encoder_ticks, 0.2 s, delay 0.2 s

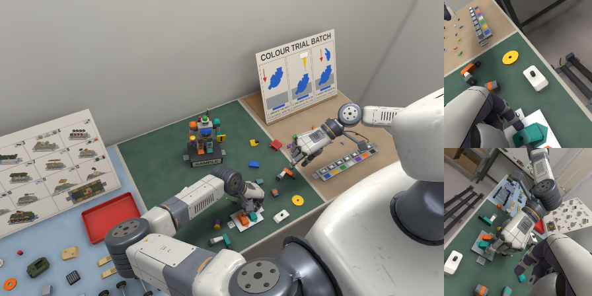R joints 35 71 -61 114 116 -44 -72, 386 -199 153, 2 26 -97, 8 96 26, 23, tips 15 20 124, 15 73 126, 7 43 74, -10 40 66, -21 39 60. L joints 52 27 -91 97 75 -50 -22, 366 -15 29, -17 10 -98, 1 99 10, 8, tips 16 -33 124, 17 -67 126, 6 -45 63, -10 -43 56, -22 -42 51. Torso joints 804. Base. Camera 40 340 960, 51 -34 -79, -50 -87 5
2441,2861,1353,3348,3368,1542,1231,23,15,20,124,15,73,126,7,43,74,-10,40,66,-21,39,60,2644,2357,1008,3150,2896,1478,1799,8,16,-33,124,17,-67,126,6,-45,63,-10,-43,56,-22,-42,51,804,0,0,2048

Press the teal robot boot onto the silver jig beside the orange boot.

2440,2861,1354,3347,3369,1542,1230,23,15,19,124,15,73,125,7,44,73,-10,40,66,-21,39,60,2665,2362,1020,3177,2906,1453,1817,20,16,-22,124,15,-68,125,6,-44,71,-10,-41,63,-21,-39,58,804,0,0,2048
